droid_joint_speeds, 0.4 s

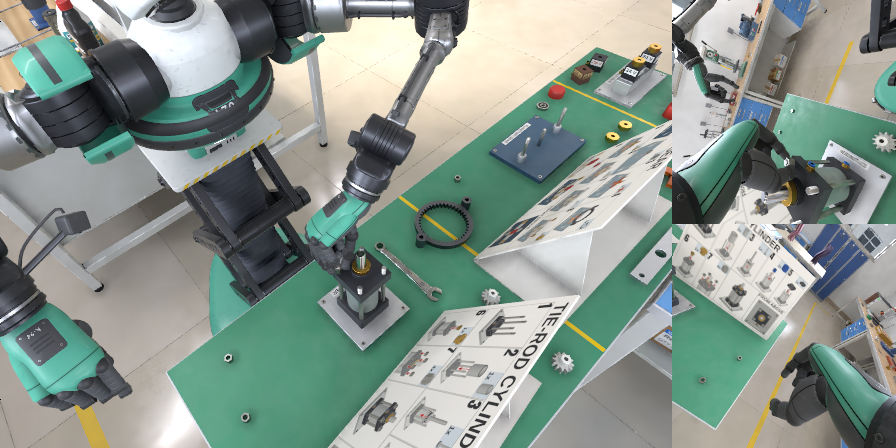R joints 109 102 -90 129 81 -67 25, 417 -365 210, -2 0 -100, 100 8 -2, 21, tips 15 22 124, 15 72 125, 6 43 74, -10 40 67, -22 39 60. L joints 104 39 -99 106 111 -45 -63, 462 -25 152, 35 -15 -93, 40 92 1, 1, tips 16 -36 124, 16 -60 125, 6 -45 63, -10 -43 56, -22 -42 51. Torso joints 235. Base. Camera 756 -223 733, -50 34 -80, 65 76 -8

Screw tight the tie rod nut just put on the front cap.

[0.00, -0.01, 0.00, 0.00, 0.00, 0.00, 0.01, 0.78, 0.000, 0.000, 0.000, 0.000, 0.000, 0.000, 0.000, 0.000, 0.000, 0.000, 0.000, 0.000, 0.000, 0.000, 0.000, 0.55, -0.07, -0.56, 0.40, -1.10, 0.46, 2.05, 0.94, 0.001, 0.015, 0.003, -0.001, -0.012, 0.003, 0.000, 0.000, 0.000, 0.000, 0.003, 0.000, 0.000, 0.000, 0.000, 0.000, 0.000, 0.000, 0.000]
